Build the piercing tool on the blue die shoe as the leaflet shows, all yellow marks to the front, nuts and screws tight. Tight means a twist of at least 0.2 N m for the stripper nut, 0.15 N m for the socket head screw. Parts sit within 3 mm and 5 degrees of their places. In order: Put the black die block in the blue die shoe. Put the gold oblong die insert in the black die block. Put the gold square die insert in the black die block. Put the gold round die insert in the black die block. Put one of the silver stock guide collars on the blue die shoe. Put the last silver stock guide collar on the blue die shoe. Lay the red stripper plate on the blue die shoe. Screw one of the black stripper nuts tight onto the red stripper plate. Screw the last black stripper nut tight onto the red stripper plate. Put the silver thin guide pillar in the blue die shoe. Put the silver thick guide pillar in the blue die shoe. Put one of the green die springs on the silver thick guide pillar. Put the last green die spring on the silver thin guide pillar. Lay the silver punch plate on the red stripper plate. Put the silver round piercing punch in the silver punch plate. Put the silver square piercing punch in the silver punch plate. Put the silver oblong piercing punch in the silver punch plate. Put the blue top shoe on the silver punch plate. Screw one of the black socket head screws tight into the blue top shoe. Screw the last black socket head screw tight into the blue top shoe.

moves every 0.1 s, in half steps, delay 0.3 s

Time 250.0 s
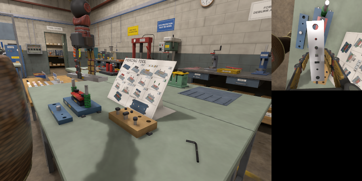C515 R438526415500600499559501581056e413369361

R465518535502514501500
R484518517
R496510505502502501500
R501500498
hold
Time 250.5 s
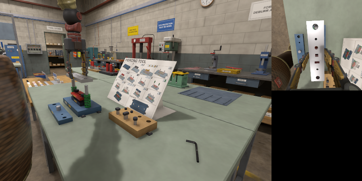C515 R423531431500600499575500566056e406373372

hold
hold
hold
hold
R503488497
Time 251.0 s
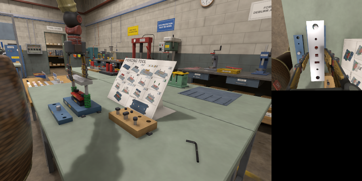C515 R423533431500600500575500566056e407375374

R504488495
hold
hold
hold
hold
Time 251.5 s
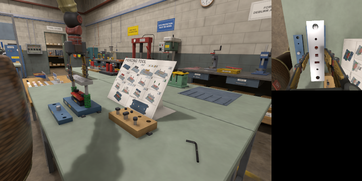C515 R423533431500600500575500566056e407375375

R499490497
R501492498
R501494498
R502492496
R500492496
R500492496
R500492496
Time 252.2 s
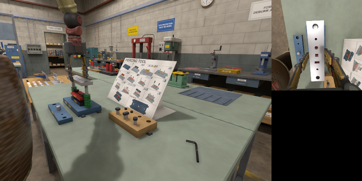C515 R423534431500600500575500566056e407376375

R501492498
R501494498
R502496496
R500496496
R499494497
